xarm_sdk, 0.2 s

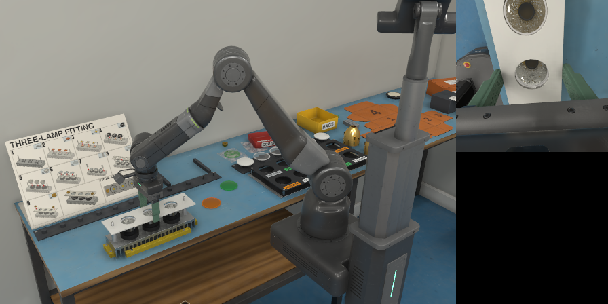R 404 424 97, 0 1 -100, 100 -1 0, 79. Base. Camera -808 946 975, 74 -50 -46, -56 -83 -1
arm.set_servo_cartesian([403.9, 424.0, 97.1, 179.8, -0.5, 89.7])
arm.set_gripper_position(613)
base.move(0.0, 0.0, 0.0)

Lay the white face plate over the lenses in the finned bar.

arm.set_servo_cartesian([403.6, 424.2, 95.4, 179.9, 0.2, 89.7])
arm.set_gripper_position(714)
base.move(0.0, -0.1, 0.0)
